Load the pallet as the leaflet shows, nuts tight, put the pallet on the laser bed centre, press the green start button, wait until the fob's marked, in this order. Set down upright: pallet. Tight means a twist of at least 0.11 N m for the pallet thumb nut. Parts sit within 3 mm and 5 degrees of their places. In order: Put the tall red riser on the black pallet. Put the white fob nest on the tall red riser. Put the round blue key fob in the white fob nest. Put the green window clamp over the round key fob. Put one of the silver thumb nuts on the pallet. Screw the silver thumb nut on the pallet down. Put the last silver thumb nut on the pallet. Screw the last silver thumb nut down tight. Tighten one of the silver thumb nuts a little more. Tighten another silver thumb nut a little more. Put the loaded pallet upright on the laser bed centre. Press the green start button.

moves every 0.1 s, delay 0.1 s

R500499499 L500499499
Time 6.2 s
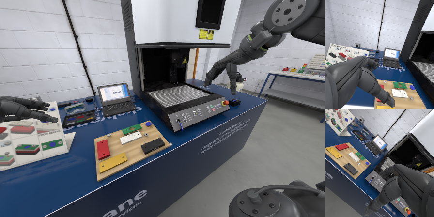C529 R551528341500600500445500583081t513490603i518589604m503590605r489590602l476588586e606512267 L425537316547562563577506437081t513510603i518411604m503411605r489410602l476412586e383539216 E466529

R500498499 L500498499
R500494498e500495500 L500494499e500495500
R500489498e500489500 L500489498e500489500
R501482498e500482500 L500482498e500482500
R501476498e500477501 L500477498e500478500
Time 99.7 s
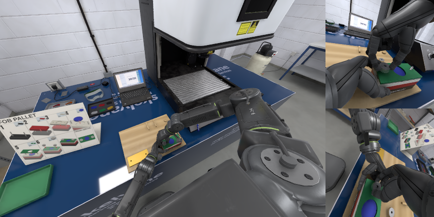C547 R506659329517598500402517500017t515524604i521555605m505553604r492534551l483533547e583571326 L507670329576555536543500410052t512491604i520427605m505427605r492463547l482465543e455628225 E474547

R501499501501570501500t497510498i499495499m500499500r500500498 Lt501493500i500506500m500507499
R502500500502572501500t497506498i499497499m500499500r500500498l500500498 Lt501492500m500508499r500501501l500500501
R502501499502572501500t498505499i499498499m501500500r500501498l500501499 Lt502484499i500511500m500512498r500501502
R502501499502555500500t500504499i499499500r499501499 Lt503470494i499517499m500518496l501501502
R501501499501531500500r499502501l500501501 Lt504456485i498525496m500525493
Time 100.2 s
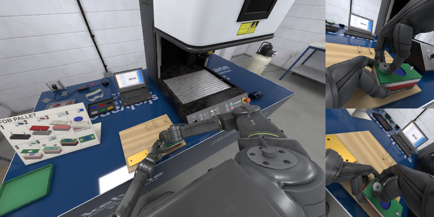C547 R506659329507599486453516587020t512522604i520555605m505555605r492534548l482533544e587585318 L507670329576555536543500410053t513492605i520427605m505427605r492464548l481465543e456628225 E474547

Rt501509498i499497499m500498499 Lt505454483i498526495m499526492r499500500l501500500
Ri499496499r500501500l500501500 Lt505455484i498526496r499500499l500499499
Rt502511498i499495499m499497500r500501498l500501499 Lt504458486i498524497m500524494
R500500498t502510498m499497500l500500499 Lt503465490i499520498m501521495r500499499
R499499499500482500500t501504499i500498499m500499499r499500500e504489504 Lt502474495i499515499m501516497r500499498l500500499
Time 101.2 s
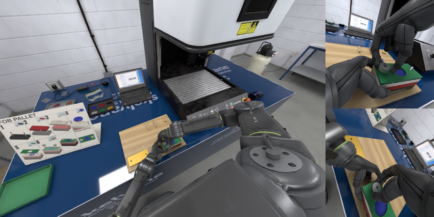C547 R506658329515599492414517548024t512520605i520557605m506557605r491536549l481534545e588581319 L507670329576555536543500410053t513493604i519427605m505427605r491464546l482465542e456628225 E474547

R498497497500432501500t500498500m500503500r500500502l501500501 Lt503470494i499517498m500518496l501501502
R498498495500434501500t501499500i500502500l501499503 Lt504456486i499525496m500525493
R499498495499434501500l501499503 Lt505454483i498526495m500526492l501500500
R501499495499431500500r500500502l500499503 Lt504455484i498525496r500499499
R502500496498429500500t501504500i500499500m500499500r500498504l500500503 Lt504459487i498522497m499522494l500499499
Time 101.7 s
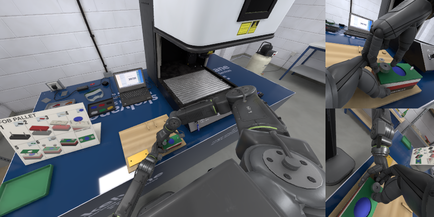C547 R506658328514599509416517449029t512518605i520560605m506560605r491535551l482533548e580570328 L507670329576555536543500410051t513491604i520428605m506428605r491465548l482465544e456628224 E474547

R501501497498428500500t501512498i500494499m499495499r500499502l500500501e462507511 Lt503467491i499518498m499519495
R500501497498450500500t500505500i500495500m500496500r500499503l500500501 Lt502475495i499513499m500515497r500500499
R498499498499497500500t500506499i500497500m500498500r500500501 Lt501483498i499510500m501511498
R497498497500540500500t501521492i499491497m500492497r500500499l501500499 Lt501487499i499507500m501509499
R497498497501563500500t503534484i498485495m499486494l501500498e529494492 Lt501490499i500506500m500507499
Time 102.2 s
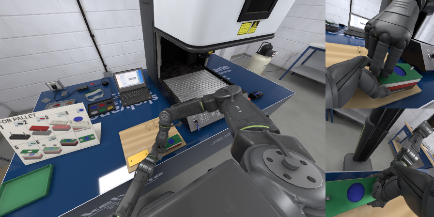C547 R506659328506599515461516409021t513522605i520556605m505556605r491534555l482533550e569572331 L507670328576555536543500410053t513493604i520427605m505427605r491464547l482465543e456628224 E474547

R497497498500569501500i498485494r500500498
R496497500500569501500i498485495m499487495r500500498l501500498 Lt501484499i500509500m500510499r500500501
R496496502500567501500t504528488i498487496m500489496r500500498l501500498e525504487 Lt502472495i499515499m500516497l500501501
R497497503500565501500t503523491i498490497m501492497r500500498 Lt504458487i498524497m500524494
R498497504501566502500t502516495i498493498m501496499r500500498l500500498 Lt505454484i498526496m500526492
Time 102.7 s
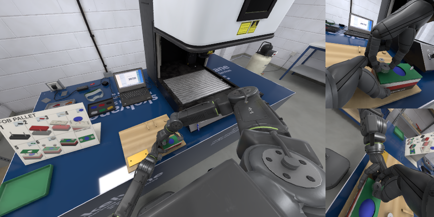C547 R506659329517598502402517487017t513524604i520555605m504554604r492534552l483533547e581570327 L507670329575555536543500410052t513492604i520427605m505427605r492464548l482465543e455628224 E474547

R500498503501568501500t501511497i499495499m500498500r500500498l500500498 Lt505455484
R500499501502570501500t500509498i499497499m500499500r500500498 Lt504458486i499524496m499525493r500500499l500499499
R501499500502572501500t500507498i500498499m500501500r500501498l500501499e497532487 Lt503465491i499520498m499521495
R501499499503565501500t500505499i500499500 Lt502473495i499515499m500516497
R500498500502524501500t500502500r500500501l500500501 Lt502481498i499511500m500512498
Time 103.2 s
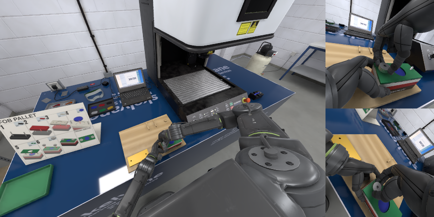C547 R506659329510599486440517578020t513523604i520556605m505555605r492534549l482533544e587582319 L507670329576555536543500410052t513491604i520427605m505427605r492464547l481465543e455628225 E474547

R498497500501477500500t501500500i499500500l500499501 Lt501486499i499509500m500510499
R498496501501444499500t501499500i500501500m500501500e508472509 Lt501490499i499507500m500508499
R498496501501433500500t501499499i500503500 Lt501488499m500509499
R498497500500431501500t500498499i500504500m500503500 Lt502480497i499512499m500513497r500500501l501501501
R497498498500432501500t500497500i500504500m500503500 Lt503465492i499520498m500520495
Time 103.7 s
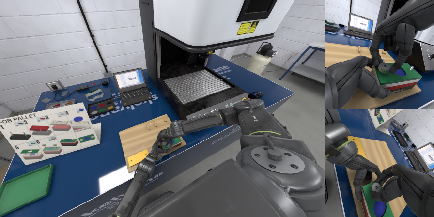C547 R506658329515599493411517543024t514520604i520558605m505557605r492534550l482533545e587579320 L507670329576555536543500410053t513493604i519427605m505427605r492464547l481465543e456628225 E474547

R497498496500433501500t500496500i500502500r500500501 Lt505454484i499526496m500526492
R498498494500434501500t499498500m500502500r500500502l501500501 Lt505454483
R500498495500433500500r500500503 Lt505455484i498525496m500525493r500500499l500499499
R501499495499431500500t499502500i500499500m500500501r500500504l500500504 Lt504459487i498522497m500522494
R502500496499429500500t500508499i500497500m500497500 Lt503467492i498518498m500519496
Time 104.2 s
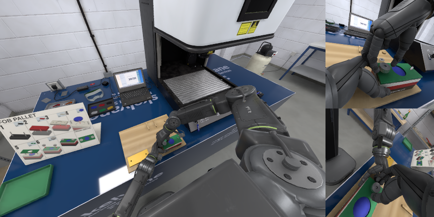C547 R506658328514599510418517446030t513517604i520561605m505560605r492534553l482533546e579570328 L507670329576554536543500410051t513491605i520427605m505427605r492464548l482465543e456628224 E474547

R502502497498432500500t500501500i500499500m500500501e463505511 Lt502476495i499513499m500514497
R500501498499468500500t500504500i500496500m500496500r500500501 Lt501483498i499509500m500511498
R498499498499515500500t500509498i499495499m500495498 Lt501488499i500507500m500509499
R497498498500551500500t502525492i498487497m500488495r500500498l501501498 Lt501491500i500506500m500507499
R497497498500566500500t505537481i498481493m499483491e527494492 Lt501489499
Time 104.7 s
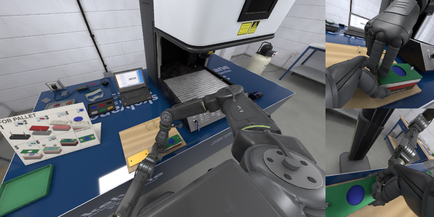C547 R506659328508599514450516415020t512523604i520556605m505555604r492534555l482533549e571571331 L507670328576554536543500410053t513493604i520427605m505427605r492464547l482465543e456628224 E474547

R497497500500569500500t506537481 Lt501481498i499510500m500511498r500500501l500501501
R497497502500568501500t506535482i498482493m499485493r500500498l500500498e526502488 Lt503467493i499517498m500518496
R497497503500567502500t505530487i497485495m500487495r500500498 Lt505454484i498525496m500525493
R498498504501567502500t504524491i497488496m501489496r500500498l500500498 Lt505454483i498526495m500526492
R500500503501567502500t502510497i497493498m501494497r500500498l500500498 Lr500500499
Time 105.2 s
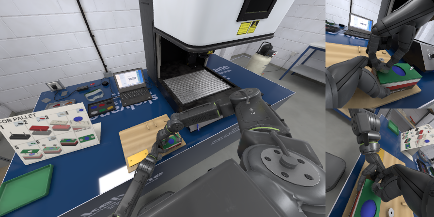C547 R506658329517598500402517500010t513530602i521554605m504552604r492534552l482533546e582571326 L507670329576555536543500410051t513491604i519427605m505427605r492464548l481466544e455628225 E474547

R501501501501569501500t501506498i498495498m501497498r500500498 Lt504459486i499524496m499525493l500499499
R502502499502570501500t501503499i499497499m500499499r500500498l500501498 Lt503466491i499519498m499520495
R502503497502571501500t501500500i499499500m501500500r500500498e490531490 Lt502474495i499514499m500515497
R501503497502556501500t501499501i499500500m501501501r500501499 Lt501481498i499511500m501512498
R501503497502533501500t501497501m500501501l500500501 Lt501486499i500508500m501510499
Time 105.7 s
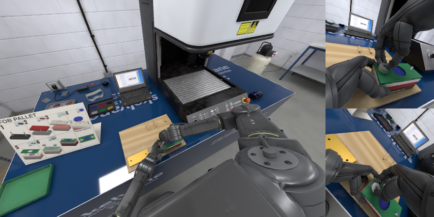C547 R506658329508599486452517586012t512529602i520555605m505553604r492534549l482534544e586584319 L507670329576555536543500410052t513492604i519427605m505427605r492464547l481465543e455628225 E474547

R500503497t502499501 Lt501490499i500506500m500508499
Rt502499501i500499500r499501501 Lt501490499m500507499
Rt502500500m500499499 Lt501482498i500510500m500511498r500500501l501501501
Rt502501500i500498499m500498499r500501500 Lt502469493i499517498m500518496
Rt502500500i500499499m500499499 Lt504455485i498526496m499526493
R500501497t502495501i500502500m500503500r500500502l501499502 Lt505454483m499526492
R500499497t501490502i500506501m500507501r500498505l501498503 Lt505455484r500500499l500499499
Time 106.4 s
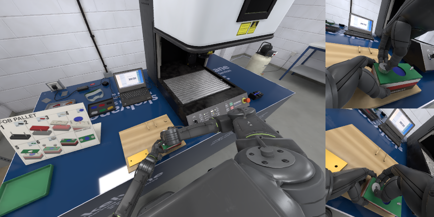C547 R506658329505599486468515594013t511529602i520555604m505554604r492536549l482534545e584588318 L507670329576555536543500410051t512492604i519428605m504428605r492464548l482466544e456628225 E474547

R500498498t501491502i500504501m500505501l500499502 Lt504459487i499523497m501523494
R500493499500499500500t501486502i500506500m500507500r500499504l500500501 Lt503467492i499518498m501519496
R499487502501497500500t501487501i500506500m500507500l500500501 Lt502476496i499513499m501514497r499499499
R499485508502492501500t500492500 Lt501482498i499510500m500511498
R500489515503487502500t500497500l500500501 Lt501486499i500508500m500509499
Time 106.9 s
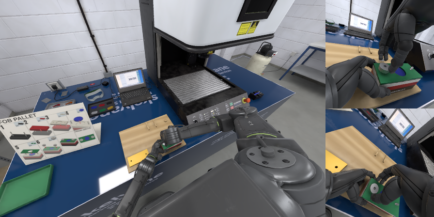C547 R506655330505599486466515593037t513514604i520563605m505564605r492534555l482533548e585587318 L507670329576555536543500410052t513492605i520427605m505427605r491464547l482465543e456628225 E474547

R500494521504482503500l500500502 Lt501489499i500506500m500507499
R500497524505480503500t500501500 Lt501488499i500507500m500508499
R500499525505479503500 Lt501479497i499511499m500513497r500501501l500501501
R500500525505479503500e506486503 Lt503465491i499519498m500520495
R500501524505480504500e504487504 Lt504454484i498525496m500525492
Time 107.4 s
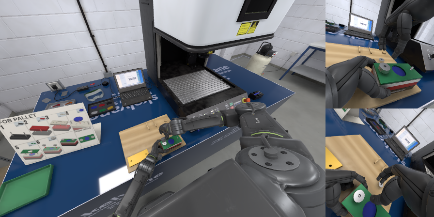C547 R506654340504600493441508580040t513513604i520565605m505565605r492534555l482533550e589581318 L507670329576555536543500410053t513493604i520427605m505427605r491464547l481465543e456628225 E474547

R500502524505480504500 Li498525496
R500507525504484503500 Lt504456485i498524496m500524493l501499500
R500514528503490502500 Lt503462489i499521498m500521495r500499499l501499499
R500519526502495501500 Lt502470493i499516498m500517496
R500520523 Lt501478497i499512500m500513498l500500499
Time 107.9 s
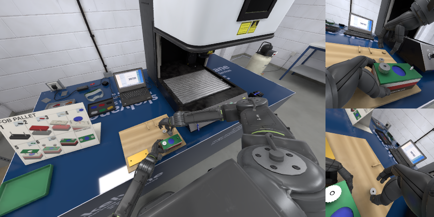C547 R506657352501600500423501564040t513513604i520565605m505565605r492534555l482533550e588577320 L507670329576555536543500410052t513492604i520427605m505427605r491464547l482465543e455628225 E474547

R500516515 Lt501484498i499509499m500510498
Lt501488499i500507500m501508499
Lt501490499i500505500m501507499
R499499499 Lt501487499i500507500m501508499l500500501
Lt501478497i499512500m500513498r500501501l501500501
Lt503464491i498520498m500520495
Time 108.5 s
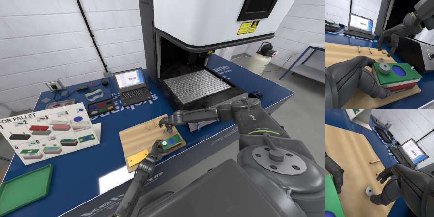C547 R506662358500600500422500563040t513513604i520565605m505565605r492534555l482533550e585579322 L507670329576555536543500410053t513493604i520427605m505427605r491464547l481465543e456628224 E474547

R500505498 Lt504454484i498526496m499526493
R500514498 Lt505454483m499525492
R500520498 Lt504455485i498524496r500499499
R499520498 Lt504460488i499521497m500522494
R499517499 Lt502469493i499517498m501518496l500500499
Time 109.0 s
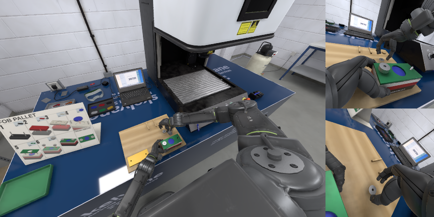C547 R506668358500600500422500563040t513513604i520565605m505565605r492534555l482533550e583582322 L507670329576555536543500410051t512492604i519428606m504428605r491464548l482465543e456628224 E474547

R499515498 Lt502477496i500512499m501513497
R500510499 Lt501483498i499509500m501511498
R500505498 Lt501487499i499507500m500508499
Lt500490499i499506500m500507499
Ri500499500 Lt501488499i500507500m500508499l500500501
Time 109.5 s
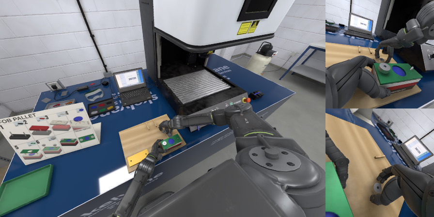C547 R506673358500600500422500563040t513513604i520565605m505565605r492534555l482533550e581585321 L507670329576555536543500410053t513493604i519427606m505427605r491464547l482465542e456628224 E474547

R500499499t500506500i500494500m500494500 Lt501478497i500512499m500513497r500501501
Rt500511500i500490500m500489500 Lt503464491i499519498m500520495
Rt500505500i500498500m500498500 Lt504454484i498525496m500525493
Rt500501500i500499500m500499500
Rt500503500i500497500m500497500 Lt504456485i498524496m500524493r500499499
Lt503462489i499521497m500521495
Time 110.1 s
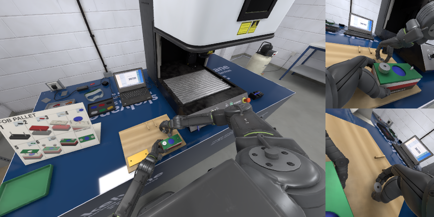C547 R506673358500600500422500563027t513520604i520559605m505560605r492534555l482533550e581585321 L507670329576555536543500410051t513492604i520428605m505428605r492465548l481465543e456628224 E474547

Rt500504500 Lt502470494i499516499m500517497l500500499
Rt500505499i500497499m500498499 Lt501478497i499512500m500513498
Rt501510497i500495498m500497498r500500498l501500498 Lt501484498i499509499m500510498
Rt501515496i499493498m500495498 Lt501488499i499507500m500509499
Rt501513496r500500497 Lt501490499i500506500m500507499
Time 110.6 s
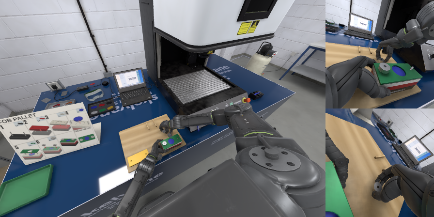C547 R506673358500600500422500563020t513523604i520555605m505555605r492534555l482533550e581585321 L507670329576555536543500410053t512492604i520427606m505427605r492464547l481465542e456628225 E474547

Rt501513496i499492498m500494498l501500498 Lt501483498i500509500m500510498l501500501
Rm500493498r500500498 Lt502472495i499515499m500515497r500500501
Ri499491498r500500498l500500498 Lt504459488i498522497m500522494
Rr500500498l500500498 Lt505454484i498525496m500525493
Lt504455485r500500499
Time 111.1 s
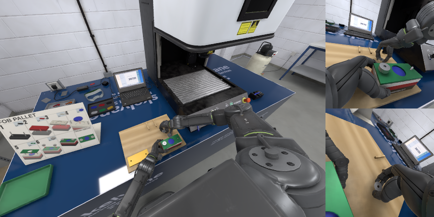C547 R506673358500600500422500563018t513524604i520555605m505555605r492534552l483533547e581585321 L507670329576555536543500410052t513492604i520427606m505428605r492464548l482465543e456628224 E474547

R499496498r500500498l500500498 Lt504458487i499523497m500523494
R500490498 Lt503464491i499519498m500520496l500500499
R500480499 Lt502473495i499514499m500515497
R500470499r500501498l500501499 Lt501480497i499511499m500512498
R501460498e512476504 Lt501485499i499508500m500510499
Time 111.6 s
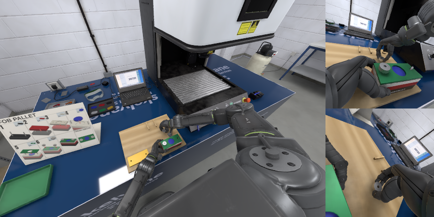C547 R506670358500600501422500563018t513524604i520555605m505555605r492533549l482533544e582584321 L507670329576555536543500410052t513492605i520427606m506427605r492464547l482465543e456628224 E474547

R502453496e515472503 Lt501489499i499506500m500508499
R510458488499497500500 Lt501490499m500507499
R522471478499491500500 Lt501482498i500509500m500511498r500500501l500500501
R532484469499486500500r499501499l500501500 Lt502469494i499516499m500517496
R537493465500484500500 Lt504455485i499524496m499524493
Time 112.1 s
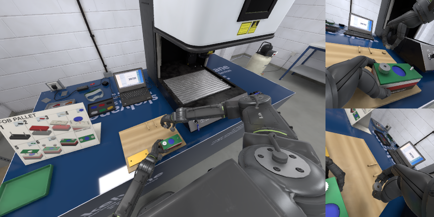C547 R510653355500600500420500560018t513524604i520555605m505555605r492534548l482534543e591573320 L507670329576555536543500410053t513493604i520427605m505427605r492464547l482465543e456628224 E474547

R536498465500485500500 Lt505453484i498525496m499525493
R532502469499488500500 Lr500500499
R526505474499491500500 Lt504458486i498523496m500524493
R519508480 Lt503465491i499519498m501520495l500500499
R512507487 Lt502473495i499514499m501515497
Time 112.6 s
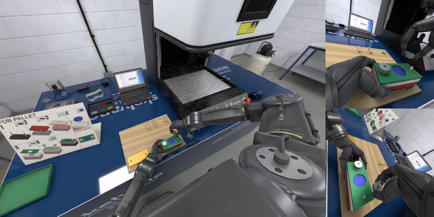C547 R524652342500600501409500542018t513524604i520555605m505555605r491535547l482535543e603566312 L507670329576555536543500410051t512492605i519428605m504428605r492464547l481465543e455628225 E474547

R505504492 Lt502480497i500510499m501512498
R502501496 Lt501485499i500508500m500509499
Lt501489499i500506500m500508499
Lt501491499i499505500m500507499
Lt501483498i499509500m500510498r500500501l501500501
R500500499 Lt502470494i499516499m500517496
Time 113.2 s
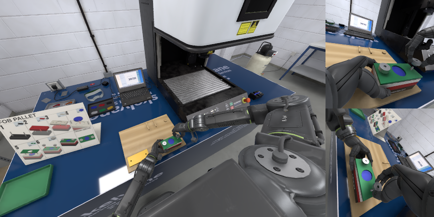C547 R528654339500600500409500541018t513524604i520555605m505555605r491535547l482535543e605566310 L507670329576555536543500410053t513493604i520427605m505427605r492464547l481465542e455628225 E474547

R500503499 Lt504456486i499524496m500524493
R500505499 Lt505453484i498525496m500525493
R500507498 Lt504454484
R500507498 Lt504458487i498523497m500523494r500500499
R500508498 Lt503465491i499518498m500519495l500500499
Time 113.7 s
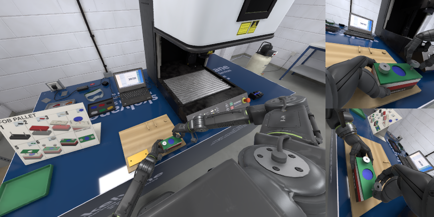C547 R528656339500600500409500541018t513524604i520555605m505555605r491535547l482535543e604566310 L507670329576555536543500410051t513492604i519428605m505428605r492464548l482465543e455628225 E474547

R499506498 Lt502474495i499513499m500515497
Lt501481497i499510499m500511498
Lt501486499i500508500m500509499
Lt501489499i500506500m500508499
R500500499 Lt501491500i500505500m500507499
Rt502513497i498493498m500496499r500501500 Lt501484499i499509500m500510499r499500501l500500501
R500499499500510500500t501506499i499497499m500498499 Lt502471495i499515499m500516497
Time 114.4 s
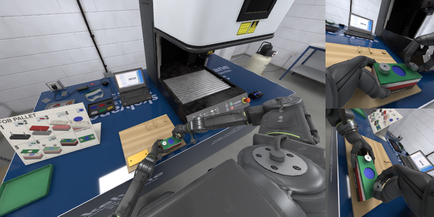C547 R528659339500600500409500541018t513523604i520554605m505554605r491535547l482535543e604568311 L507670329576555536543500410053t513493604i520427605m505427605r492464547l482465542e455628225 E474547

R499498500500527500500t500501500i500499500m500499500r500499500 Lt504457487i498523497m500523494r500500501
R499497500500541500500t500501500r500499500 Lt504454483i498525496m500525492
R500498500501548500500i500499500m500499500e498518495 Lt504454483i498525496m500525492r500500499
R500499499501549501500 Lt504456485
R499499499501549501500t500501500i500499500m500499500 Lt503463489i499520497m500521494l500500499
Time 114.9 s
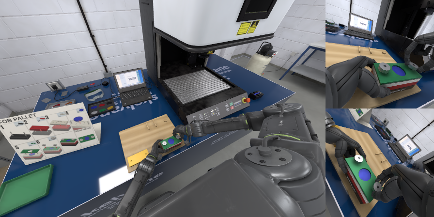C547 R528658339501600499433501574021t513522605i520555606m505555605r491535547l482535543e605573308 L507670329576555536543500410051t513491605i519427605m505428605r492464548l481465543e455628225 E474547

R498497500501523500500t500496499i500504499m500505499 Lt502471494i499516499m500517497
R497495502500484499500i500505499m500506499 Lt501479497i500511500m500513498
R497494504499455498500t501497499 Lt501484498i500508500m500510498
R498494504499446498500i500502500m500501500 Lt501488499i500507500m500508499
R497494504499447499500 Lt501490500i499506500m500507499
